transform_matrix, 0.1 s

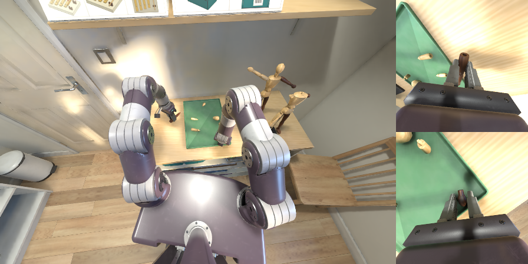R 435 -87 25, 36 -11 -93, -27 -96 0, 27. L 514 258 93, 1 -18 -98, 45 88 -16, 18. Base. Camera 11 11 801, 51 8 -86, 15 -99 0
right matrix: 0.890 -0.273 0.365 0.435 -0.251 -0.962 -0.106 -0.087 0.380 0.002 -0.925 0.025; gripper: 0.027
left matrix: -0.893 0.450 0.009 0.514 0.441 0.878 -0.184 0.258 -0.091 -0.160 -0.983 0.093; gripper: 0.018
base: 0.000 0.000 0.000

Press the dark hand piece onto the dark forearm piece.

right matrix: 0.892 -0.272 0.362 0.436 -0.253 -0.962 -0.098 -0.087 0.375 -0.004 -0.927 0.019
left matrix: -0.893 0.451 0.009 0.514 0.441 0.878 -0.185 0.258 -0.091 -0.161 -0.983 0.094; gripper: 0.000
